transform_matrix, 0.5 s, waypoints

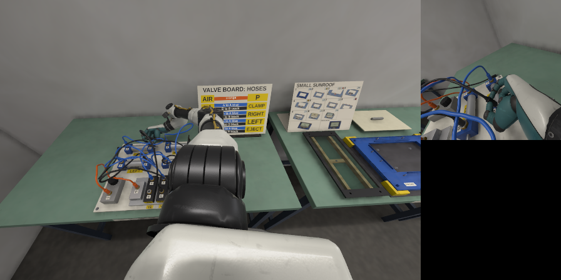R 383 -544 77, 33 82 -47, 93 -37 0, 2, tips 19 35 106, 20 57 108, 6 46 62, -10 43 56, -22 42 51. Base. Head -85 49. Camera -3 -84 680, 6 -65 -76, -100 -9 0
matrix: 0.171 0.929 0.328 0.383 0.436 -0.370 0.820 -0.544 0.883 0.003 -0.469 0.077; gripper: 0.002; thumb: 0.019 0.035 0.106; index: 0.020 0.057 0.108; middle: 0.006 0.046 0.062; ring: -0.010 0.043 0.056; little: -0.022 0.042 0.051
base: 0.000 0.000 0.000
head: -1.482 0.853

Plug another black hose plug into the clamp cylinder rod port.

matrix: 0.172 0.929 0.328 0.384 0.437 -0.370 0.820 -0.544 0.883 0.002 -0.469 0.076; gripper: 0.000; thumb: 0.021 0.055 0.094; index: 0.024 0.036 0.091; middle: 0.006 0.045 0.062; ring: -0.010 0.044 0.055
